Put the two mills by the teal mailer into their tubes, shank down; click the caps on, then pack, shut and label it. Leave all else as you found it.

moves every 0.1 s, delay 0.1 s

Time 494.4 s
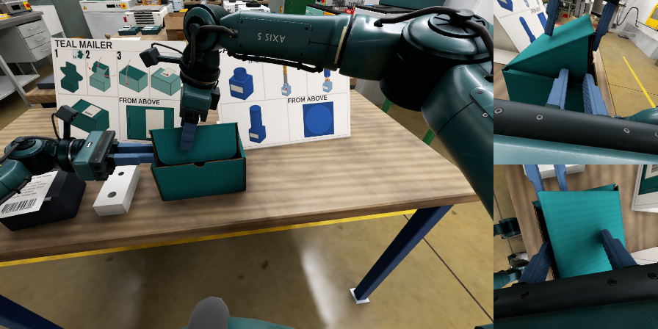C541 R466566353464593504484490598070e552519317 L450575347597514520520500402023e379570263

R500503501501500499500
R501504499506500500500
R501506496511500502500
R501507494514500502500e517488496
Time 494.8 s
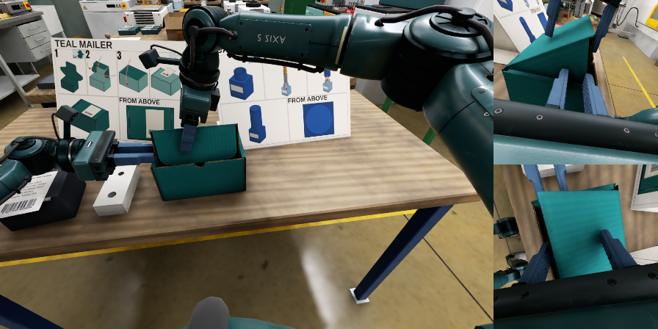C541 R466567353464593507484486598070e553518317 L450575347597514520520500402023e379570263

R501507493513500502505e514488496
R501504494502500500500e505495498
R501501495489500498504
R500500496482500497500
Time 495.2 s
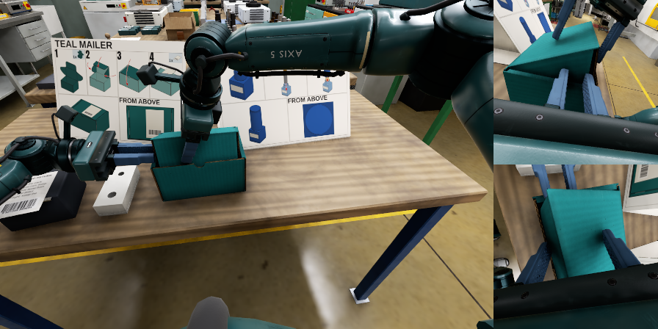C541 R466569350462590520485472595075e558515316 L450575347597514520520500402023e379570263

R500499495481499497503
R500500495482500497500
R500503495482500497500
R500507496484500497500
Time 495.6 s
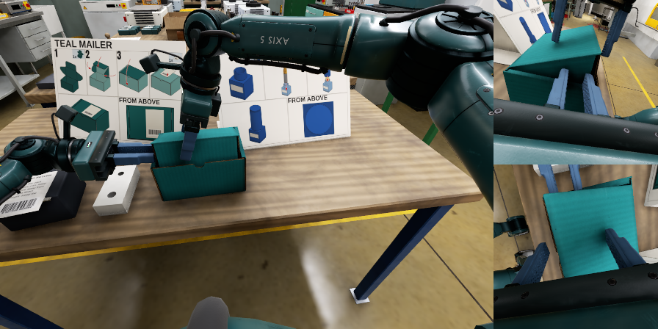C541 R467568348466594497484497599082e553519317 L450575347597514520520500402023e379570263

R500510496486499498500
R500511497491499499500
R499511498495500499500
R499510498
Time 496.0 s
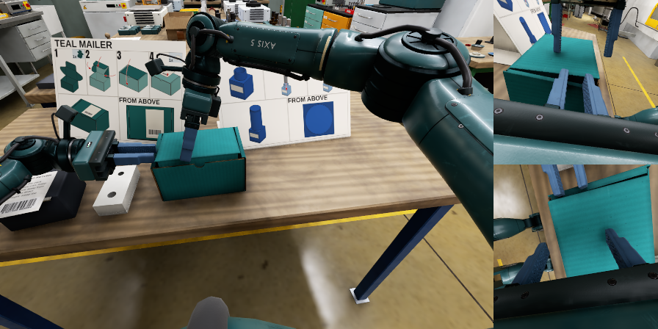C541 R467570347468593480484515598082e547524318 L450575347597514520520500402023e379570263

R499510498
hold
R500507498
hold
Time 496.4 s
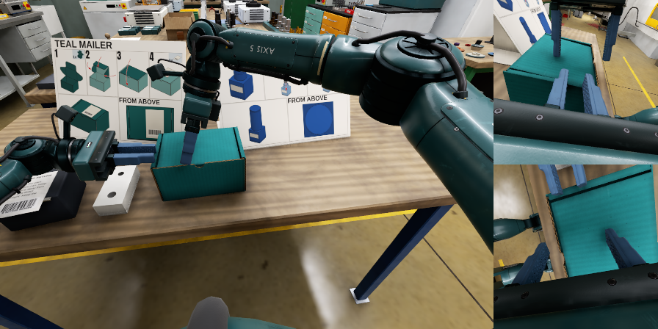C541 R467572347468593481485515598082e547524318 L449575347597515520520500402023e379570263

hold
R500499499 L498501500
R501490499497500499494 L495492499499499503500
R505476503498501501500 L487480496497494504500
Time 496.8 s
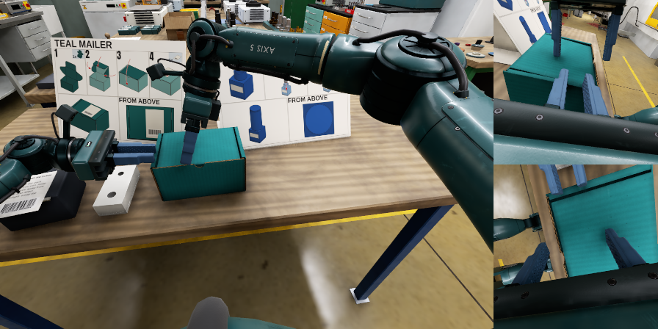C541 R467571347469593480485516598082e548524318 L449575346597516520520500402023e379570263

R512466508501503503475 L481473492496488505500
R524473518504507506500 L476480489494483508500
R533485526505511509462 L474491488492479509503
R539491530506513510500e550498497 L473496488491477509500
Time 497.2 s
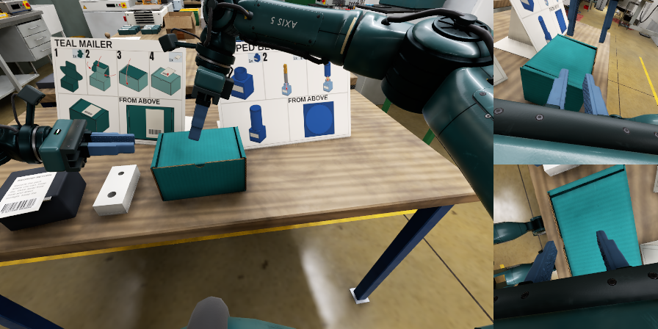C541 R474561352462591485491512599054e553520317 L441566343589526537539496408023e372561254

R539492530506513510460 L472497488490476510500
R536492528506512510500 L471497487490476509500
R535494527506511509468 L470497486490476508500
R527495520505508506500 L469498484490477506500
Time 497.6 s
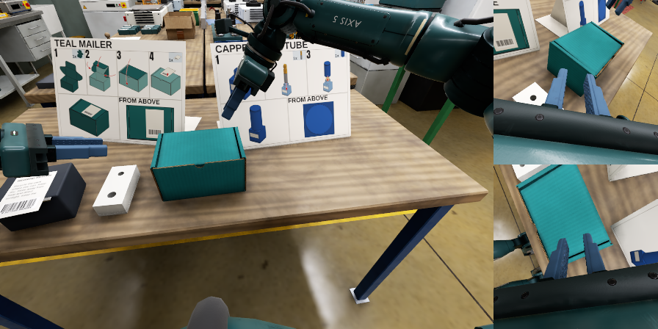C541 R490557364447585501508503600018e573521315 L428564338567543560569492428026e365548237

R518497514503506504500 L466499483489476504503
R508499507 L465501481487477499500
R503500503500501501500 L465502480485478495500
R500500500 L468504480485481489500
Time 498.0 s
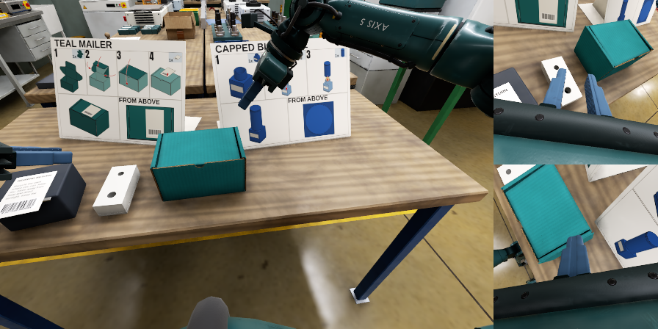C541 R497556369443582509515500599000e581522313 L414564330544556571589485457029e364540223

L471506481487484485500
L474508482488487481500
L477508483489490478503
L479508485490492476500
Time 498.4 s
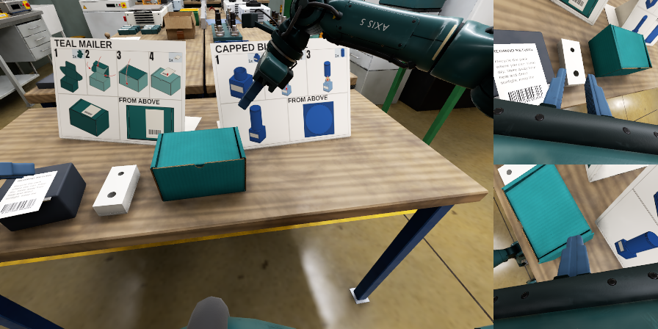C541 R497556369443582508515500599000e581522313 L402566322541559569589458483030e365535212

L481508486492493475500
L482507487493494475500
L482507487493494475500e503503489
L481507487492494475500e502505492
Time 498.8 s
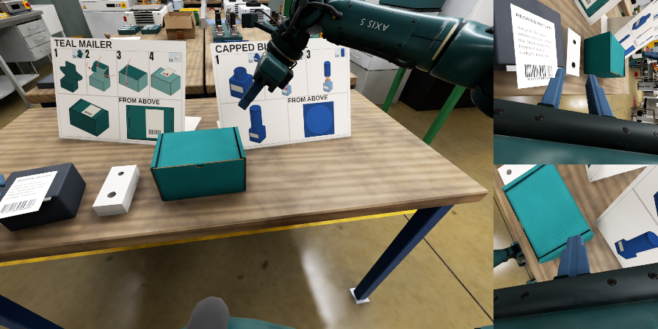C541 R497556369443582508515500599000e581522313 L394569316554550567569428498032e367533205

L482507487492494475503
L481507487492493475500
L481507488493493476500
L483506490494495479500
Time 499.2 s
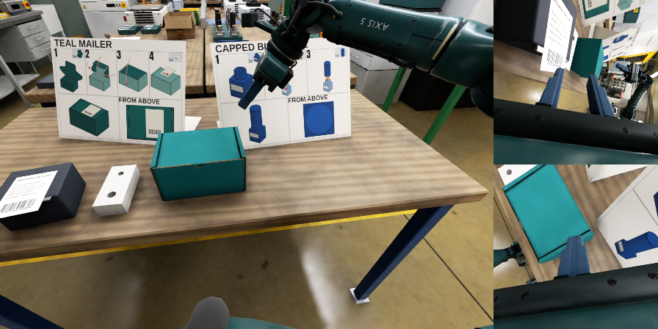C541 R497555369443582508515500599000e581522313 L386572310563536569538409513035e368534202

L488505492495496484500
L494503496497498491500
hold
L500500500
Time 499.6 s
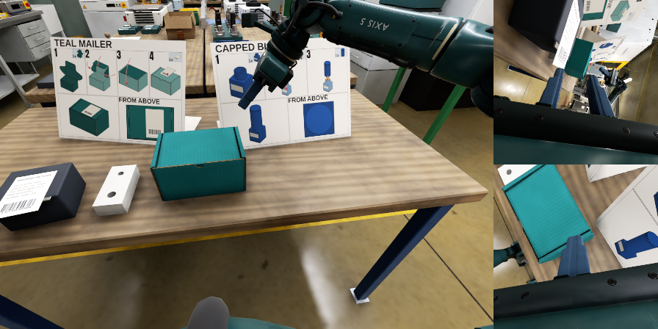C541 R497556369443582508515500599000e581522313 L381574307566528570519404520035e368534202

hold
L500501499500500500497
L500508498502499498500
L500516498504498496494
L503521501505498495500
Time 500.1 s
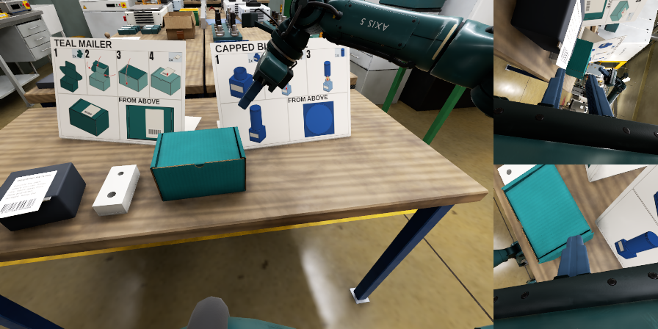C541 R497556369443582508515500599000e581522313 L382576307566525571517403519028e368535202

L508522506505498496500
L513515512503499497500
L515508516
L515504517
